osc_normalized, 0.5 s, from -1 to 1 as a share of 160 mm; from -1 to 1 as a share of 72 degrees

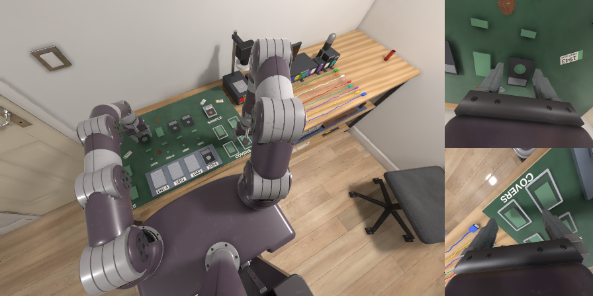R 332 -330 881, 0 0 -100, 46 89 0, 94. L 605 129 855, 0 0 -100, 0 100 0, 63. Base. Head -27 63. Camera 0 -29 1647, 40 -21 -89, -46 -89 0

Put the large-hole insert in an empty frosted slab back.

[0.000, 0.000, 0.000, 0.000, 0.000, 0.000, -1.00, 0.042, 0.037, -0.028, 0.000, 0.000, 0.000, -0.34, 0.000, 0.000, 0.000, 0.000, 0.000]
